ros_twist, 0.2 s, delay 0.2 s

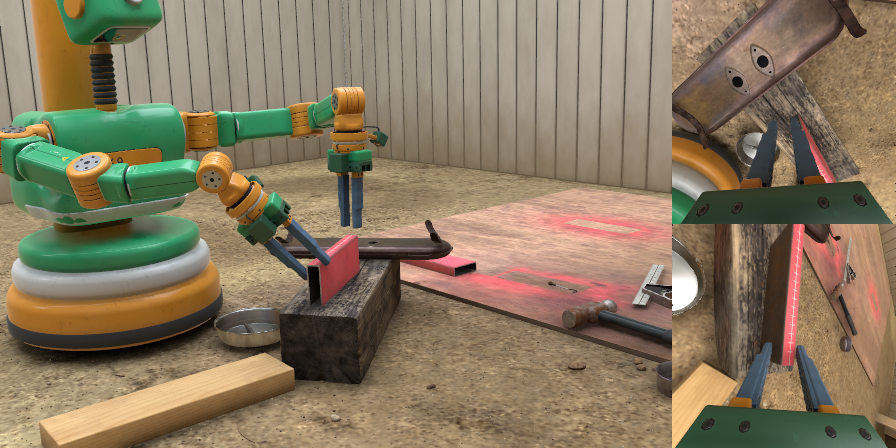R 473 167 187, 22 63 -75, 66 46 59, 35. L 342 350 213, 0 -2 -100, 98 18 0, 19. Camera 1535 -560 537, -79 58 -21, 60 80 -5

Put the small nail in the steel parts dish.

right_twist: {linear: {x: 0.000, y: 0.000, z: 0.000}, angular: {x: 0.00, y: 0.00, z: 0.00}}
right_gripper: {position: 0.032}
left_twist: {linear: {x: 0.063, y: 0.035, z: -0.134}, angular: {x: 0.01, y: 0.06, z: -0.27}}
left_gripper: {position: 0.019}
